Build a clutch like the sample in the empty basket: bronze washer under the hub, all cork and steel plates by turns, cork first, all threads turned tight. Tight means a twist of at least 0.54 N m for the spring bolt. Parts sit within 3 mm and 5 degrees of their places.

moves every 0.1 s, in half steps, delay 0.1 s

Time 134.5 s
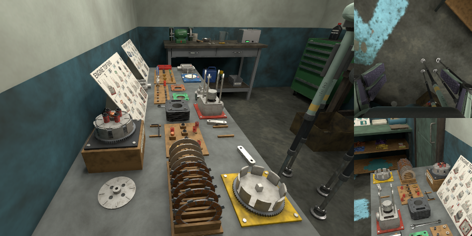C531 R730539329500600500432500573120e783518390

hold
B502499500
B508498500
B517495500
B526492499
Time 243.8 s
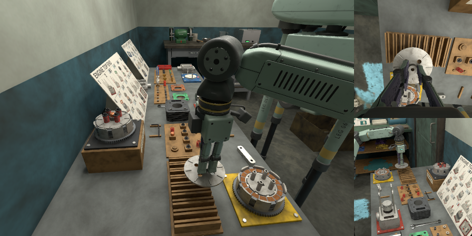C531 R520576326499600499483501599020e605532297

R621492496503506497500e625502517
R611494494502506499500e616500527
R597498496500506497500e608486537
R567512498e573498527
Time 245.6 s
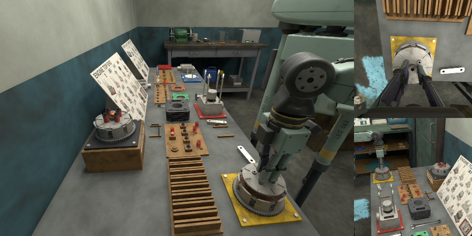C531 R555582325500600500487500599020e643534305

hold
hold
hold
R497498503
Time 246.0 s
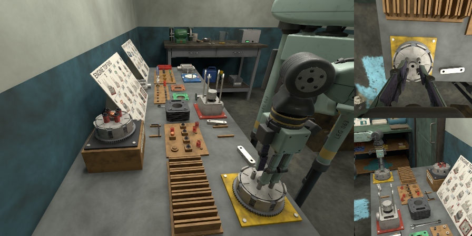C531 R555582325500600500487500599030e643534305

R483486517
R463476537
R443482560500502500500e422460483
R429494574e399456484
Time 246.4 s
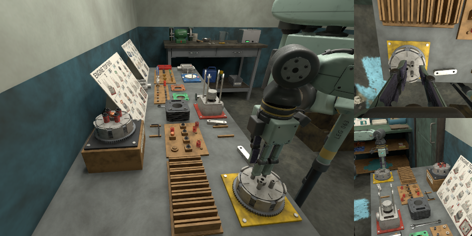C531 R550579331500600500487500599030e637531303

R424500581e387460489
R421502583e379470494
R421502583e370502490
R423506582501502502500e370510499
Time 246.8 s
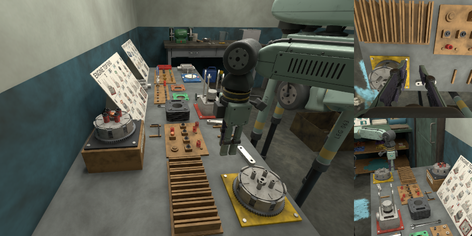C531 R533579348501600499488501599030e613522301

R421510583e373504512
R420512582e369518520
R422512581e376522527
R423514582501502502500e385508541
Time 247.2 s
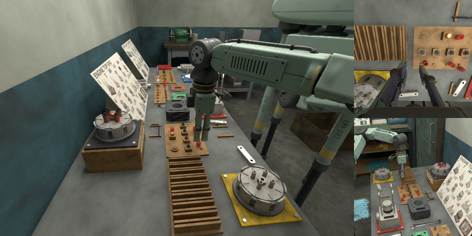C531 R516581366501600500489500599030e584524302

R427514578e400496549
R431512573
R440512562
R452510549
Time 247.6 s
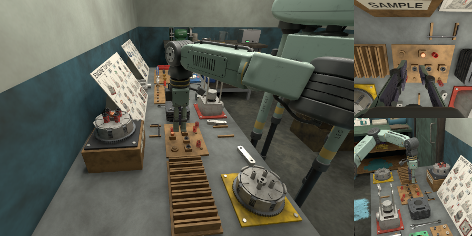C531 R500584383501600500490500599030e560525312

R474504525
hold
R499500498
hold
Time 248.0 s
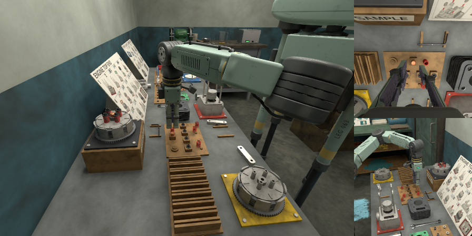C531 R495585388500600500489500599030e552526318

R500504500
R501524502500502500500
R501546502e497512497
R501552502e496518495
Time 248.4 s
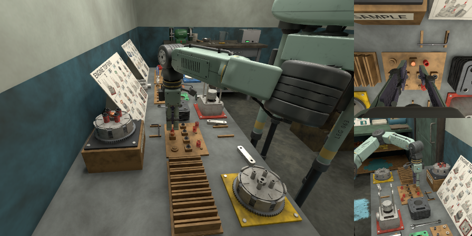C531 R495588388500600500490500600030e552527317

R500540500e496518495
R500522500e499512496
Re502502499
R500500500
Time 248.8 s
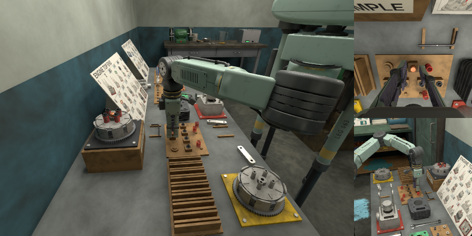C531 R495596388500600500490500600030e551530317

hold
R500500500501500502480
hold
R500500500500500500500
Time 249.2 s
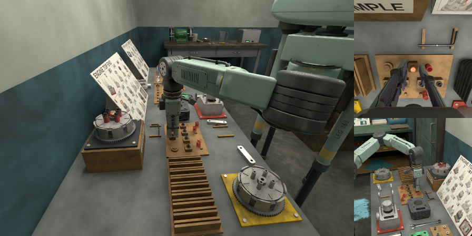C531 R495596388499600500490499600027e551530317

hold
hold
hold
R500496500
R500484500500500500495
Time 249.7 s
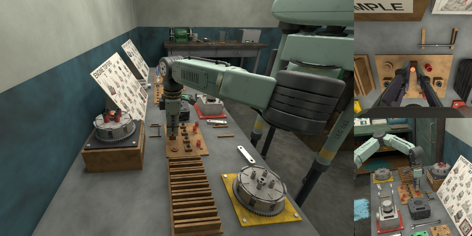C531 R495596388500600500490500600014e551530317

R502466499
R508440491
R520424477e532462491
R545438454e560470469
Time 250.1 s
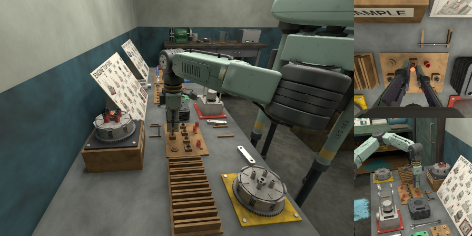C531 R496588387499600500490499600014e553527316

R566466430e585490451
R577484418e601500445
R579486417
R580486415
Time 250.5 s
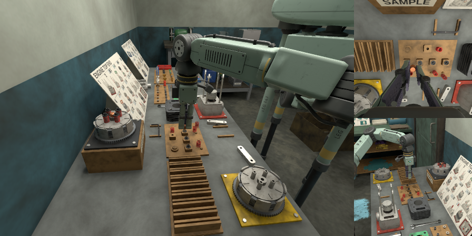C531 R508578374499600501490499600014e571523307

R580488415
R582488414e618518472
R577486418
R576486416
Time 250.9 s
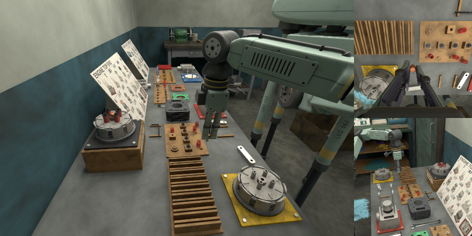C531 R526575356499600501491499600014e596528299

R577488418e624500507
R574490423e619488519
R565492431e606488525
R554502440499500498500e589490527
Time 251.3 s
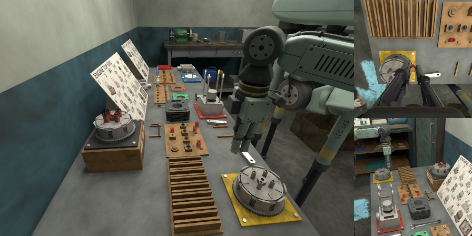C531 R543572338499600501490499600014e623530299

R545514451e568504521
R537522460
R529524470
R517516483
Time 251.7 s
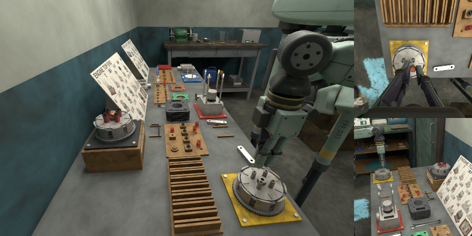C531 R553574327499600501490499600014e639531304

hold
R500500500
hold
R500502500
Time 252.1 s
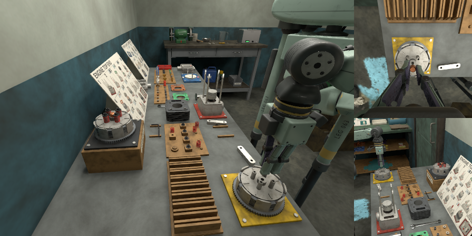C531 R555576325500600500490500600014e642534304

R499512498500498500500
R499524498
R500526500
R500524500
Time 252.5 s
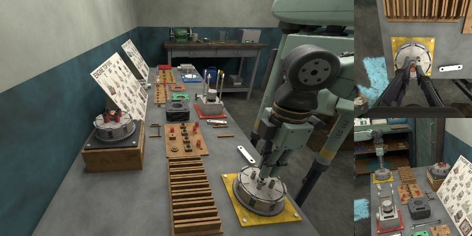C531 R555580325500600500490500599014e642535304

R500514500
hold
hold
R500500500500500500514
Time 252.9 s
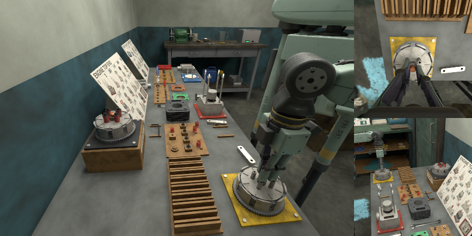C531 R555582325500600500490500599014e642537304

hold
hold
hold
hold
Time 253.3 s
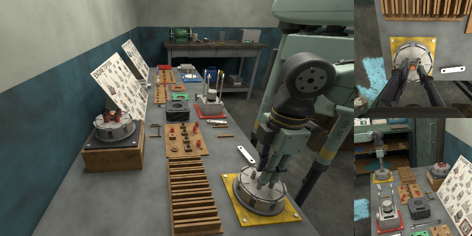C531 R555582325500600500490500599028e642537304

hold
R497496503
R487482519e480476499
R474472541
R455480565
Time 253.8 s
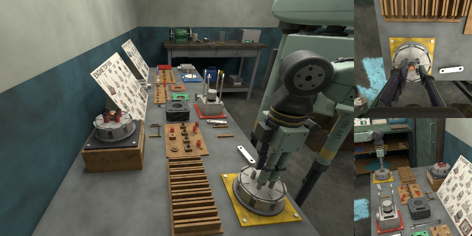C531 R554581327500600500489500599028e640535304

R443496584
R438508590e392456490
R438512593500500500500
R438514593
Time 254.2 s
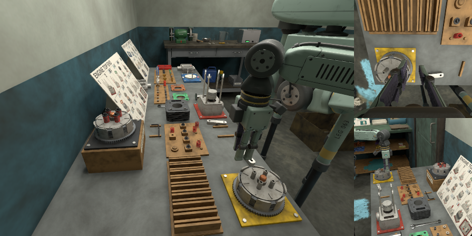C531 R542579343500600500490500599028e621526300

R438516590e370504499
R437518589e368512506
R441520585e381504518
R452516570e399520518
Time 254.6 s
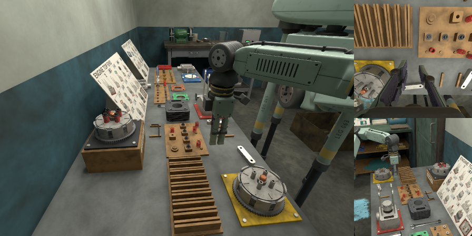C531 R529582363501600499490501599028e593523301

R463512555e418528515
R478508530e455516509
R492502509
hold
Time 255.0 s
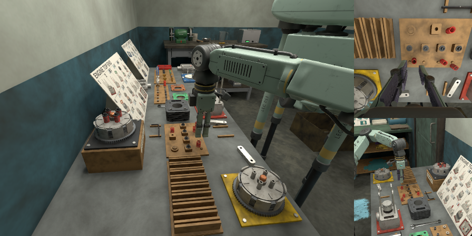C531 R520585375501600499490501599028e576526304

hold
R498526501
R498552504
R500554503
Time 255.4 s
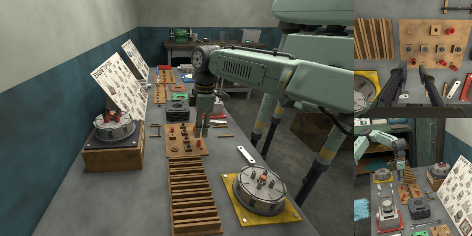C531 R520587375500600499489501599028e575527304

R501542502501502502500
R501524502
R500508500500500500500
hold
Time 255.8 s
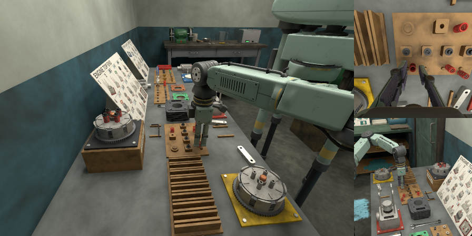C531 R520597376500600500490500600028e574532303

hold
R500498500500500500482
hold
hold
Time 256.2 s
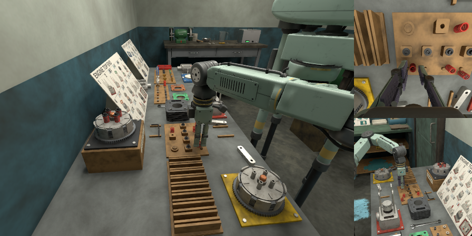C531 R520596376500600500490500600024e574532303

hold
hold
hold
R500480500500500500495
R500440497e512468505
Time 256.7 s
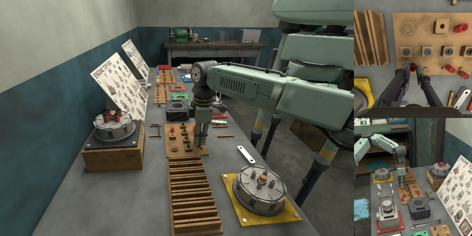C531 R520596376500600500490500600015e574532303

R511420480
R531424447
R547444417
R556464399
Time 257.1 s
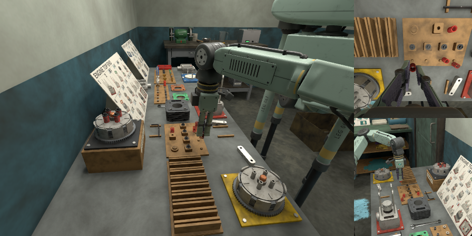C531 R523582370499600500490500600015e582526302

R561476393e624526478
R561480393e623520489
R561480393e629498505
R559480397e621488518
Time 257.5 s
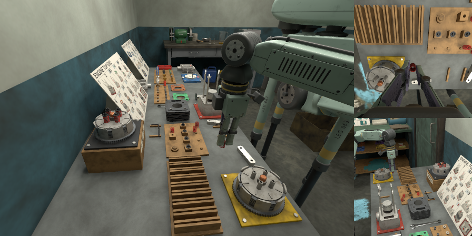C531 R536575348499600501490499600015e609532297

R555484405e610482527
R546494418e586492524
R536510435e558510516
R526526451e546514511
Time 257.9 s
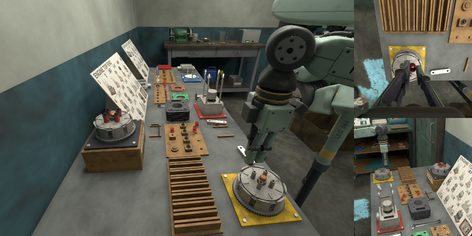C531 R548572328500600501490499600015e633530302

R516526470e529504509
R510512487e514496507
R503502497
hold
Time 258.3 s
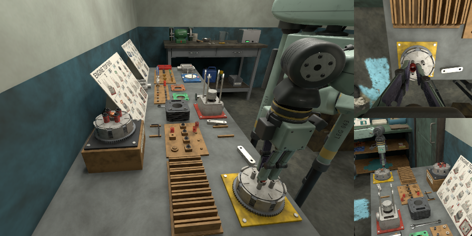C531 R552576321500600500490500600015e639531304

hold
R498512501
R498526501
R498530501
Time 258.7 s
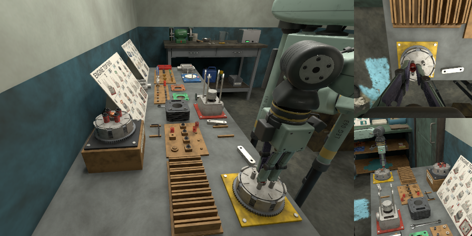C531 R552578321500600500490500600015e639532304

R500524500
R500514500
hold
hold
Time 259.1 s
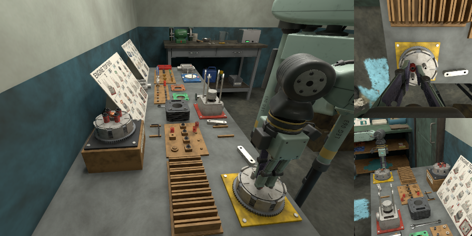C531 R552582321500600500490500600015e639534303

hold
R500500500500500500513
hold
hold
hold
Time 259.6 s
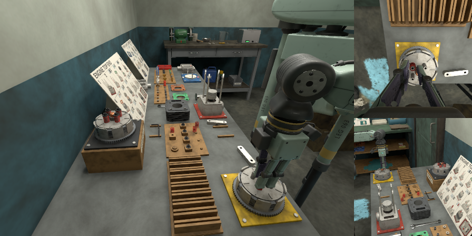C531 R552582321500600500490500600023e639534303

hold
hold
R496490511
R489474530500498500500
R480472559e463462497
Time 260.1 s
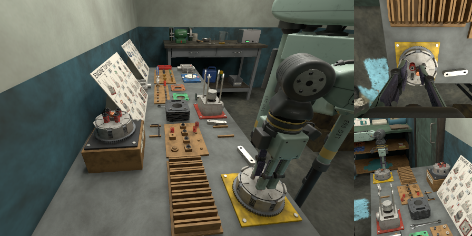C531 R551582321500600500490500600028e639534303

R471488586e444462493
R464500602e424462491
R463504608e413462493
R464504605e407466496
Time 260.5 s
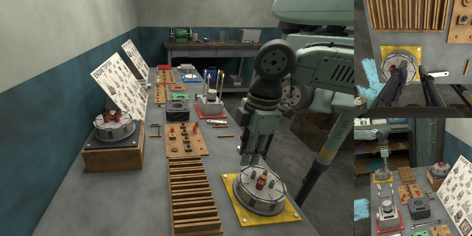C531 R545578339500600499489501599028e627526302

R461506605e387492491
R457510606e370504496
R452512604e358516503
R451514603e360510518
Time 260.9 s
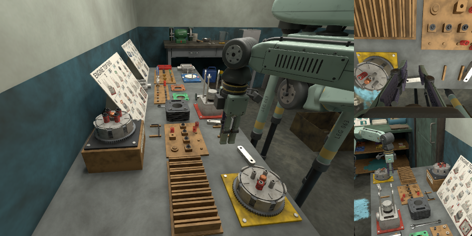C531 R537580362500600499489501599028e602522300

R453516601e362518529
R453514599e371514540
R453514593e388498551
R457512585
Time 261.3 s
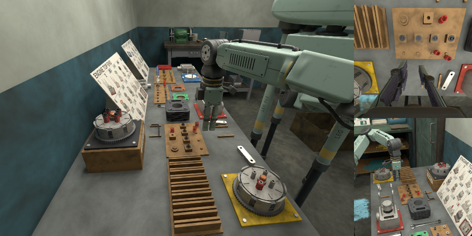C531 R526583383500600499489501599028e572524306

R465510570e422516544
R477508546e443532528
R490504522e471526512
R497500503e496508501
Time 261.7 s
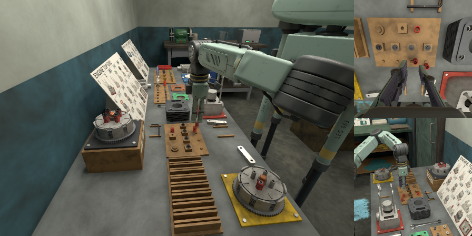C531 R518585399500600499489501599028e554526316

hold
hold
R501526504
R502550506
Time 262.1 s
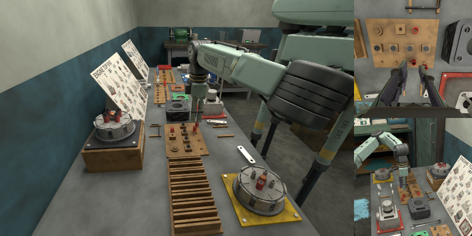C531 R518585399500600500489500599028e553527316

R503554503
R503544500
R501522502
R500506500
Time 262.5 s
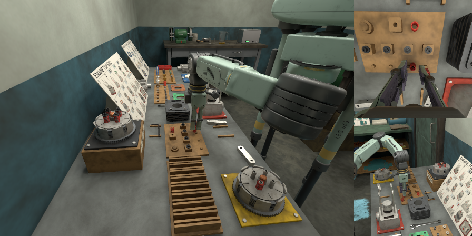C531 R518596400500600500489500599028e551532316

hold
R500500500502500499500
hold
R500500500500500500482
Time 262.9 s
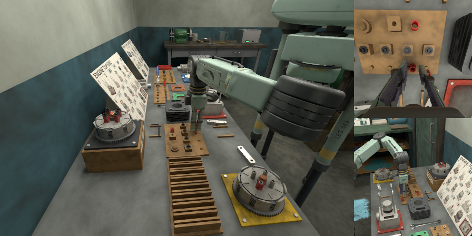C531 R518597400500600500489500599028e551533316

hold
hold
hold
hold
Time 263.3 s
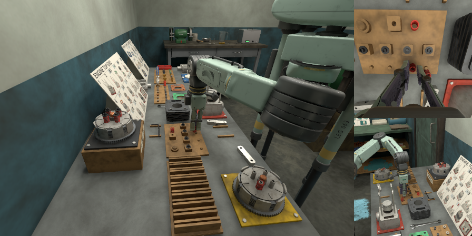C531 R518597400500600500489500599015e551533316

hold
R500492500
R500458497e508476501
R502424490e520462496
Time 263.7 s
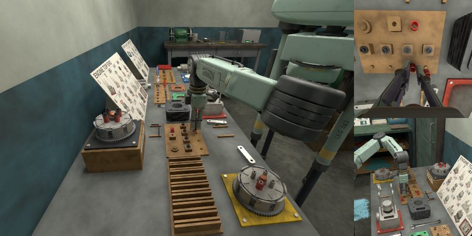C531 R518595400500600500489500599015e551533316

R517420459e550472473
R534438423e580492449
R545458398e607510434
R550476389e618526435
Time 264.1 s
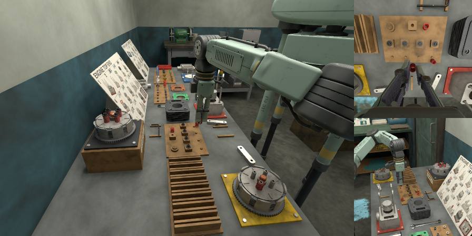C531 R523579388499600501489499599015e562527310

R551484385e625530446
R551484385e641504461
R551484385499502498500e647500474
R551484388e644494492
